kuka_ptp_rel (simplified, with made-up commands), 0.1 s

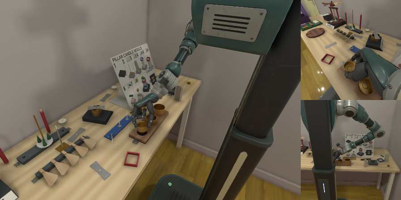R joints 38 48 -107 109 -22 -16 117, 263 14 55, -32 53 -78, 89 45 -5, 23, tips 15 21 125, 15 74 126, 6 44 69, -10 41 61, -22 40 56. Torso joints 784. Base. Camera 0 478 530, 38 -75 -55, -87 -48 5

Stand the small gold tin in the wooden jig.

PTP_REL {A1 -0.14, A2 0.01, A3 0.51, A4 -0.81, A5 -0.68, A6 2.22, A7 -0.27}
GRIP(7.1)
